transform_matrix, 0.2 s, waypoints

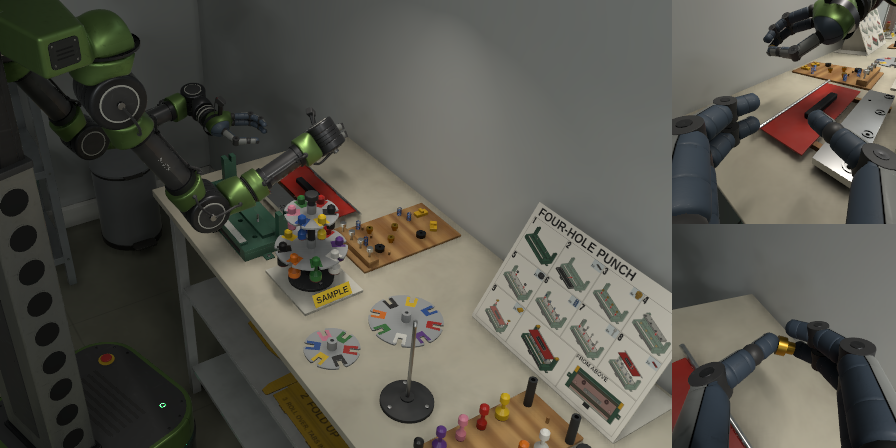R 737 -248 949, 89 30 -34, 44 -76 49, 8, tips 0 -13 145, 12 10 146, -12 14 147. L 627 -63 923, 44 -89 -11, -90 -42 -14, 43, tips 0 31 145, 12 -30 146, -12 -29 146. Base. Camera -719 -1515 2038, 62 53 -58, 66 -75 2
right matrix: 0.107 0.437 0.893 0.737 0.583 -0.755 0.299 -0.248 0.805 0.488 -0.336 0.949; gripper: 0.008; thumb: 0.000 -0.013 0.145; index: 0.012 0.010 0.146; middle: -0.012 0.014 0.147
left matrix: -0.083 -0.897 0.435 0.627 -0.162 -0.419 -0.894 -0.063 0.983 -0.145 -0.110 0.923; gripper: 0.043; thumb: 0.000 0.031 0.145; index: 0.012 -0.030 0.146; middle: -0.012 -0.029 0.146
base: 0.000 0.000 0.000

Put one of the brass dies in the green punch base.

right matrix: 0.025 0.463 0.886 0.725 0.573 -0.733 0.367 -0.228 0.819 0.498 -0.284 0.962; gripper: 0.004; thumb: 0.000 -0.011 0.144; index: 0.012 0.009 0.145; middle: -0.012 0.010 0.146
left matrix: 0.366 -0.822 0.436 0.653 0.048 -0.451 -0.891 -0.097 0.929 0.347 -0.125 0.938
